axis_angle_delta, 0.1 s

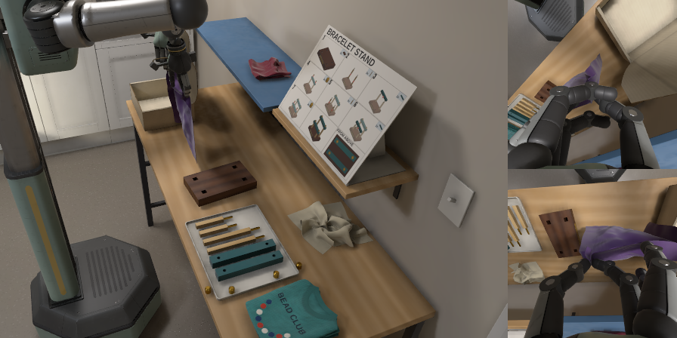R 445 -95 328, 11 -2 -99, -2 100 -2, 1, tips 0 -12 145, 23 77 145, 0 6 145, -23 77 145. L 444 103 331, 5 -5 -100, 70 72 0, 1, tips 0 9 144, 23 18 115, 0 -9 146, -23 18 115. Base. Camera 81 -1495 1113, 33 72 -61, 92 -39 3

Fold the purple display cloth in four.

right position: 0.0 0.0 0.0; gripper: 0.0; thumb: 0.0 0.7 -0.3; index: 0.0 0.0 0.0; middle: 0.0 -0.9 -0.4; ring: 0.0 0.0 0.0
left position: 0.0 0.0 0.0; gripper: 0.0; thumb: 0.0 -0.3 -0.1; index: 0.0 0.0 0.0; middle: 0.0 0.7 -0.3; ring: 0.0 0.0 0.0
base: 0.0 0.0 0.0
